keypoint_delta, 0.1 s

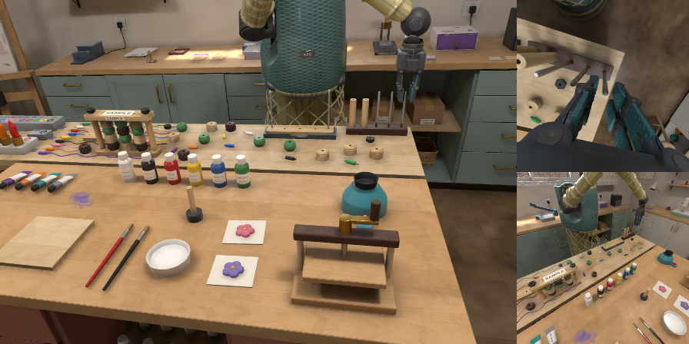R 459 479 1245, 0 100 0, 98 0 -20, 24. Base. Camera 1467, -4 51 86, 100 7 0

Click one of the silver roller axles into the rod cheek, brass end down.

R500515501500499499500499499 B500500500
